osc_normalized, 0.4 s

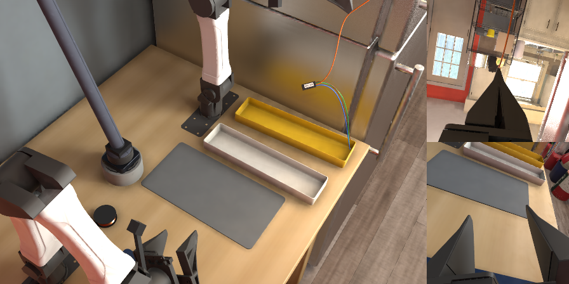R 266 -116 104, -4 94 -34, 85 21 49, 75. L 365 297 453, 91 -1 -42, -1 100 -4, 0. Camera 597 -494 967, -36 55 -75, 82 57 1

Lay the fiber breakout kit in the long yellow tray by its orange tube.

[0.000, 0.000, 0.000, 0.000, 0.000, 0.000, -1.00, -0.086, 0.020, -0.319, 0.035, 0.238, 0.038, 1.00]
